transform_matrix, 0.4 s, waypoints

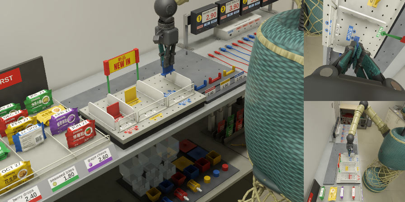R 625 -5 131, 0 -1 -100, 100 -4 0, 3. Camera -571 1155 975, 64 -57 -52, -68 -73 -4
matrix: 0.040 0.999 0.001 0.625 0.999 -0.040 -0.006 -0.005 -0.006 0.001 -1.000 0.131; gripper: 0.003

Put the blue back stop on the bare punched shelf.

matrix: 0.040 0.999 -0.001 0.615 0.999 -0.040 0.002 0.016 0.002 -0.001 -1.000 0.074; gripper: 0.000
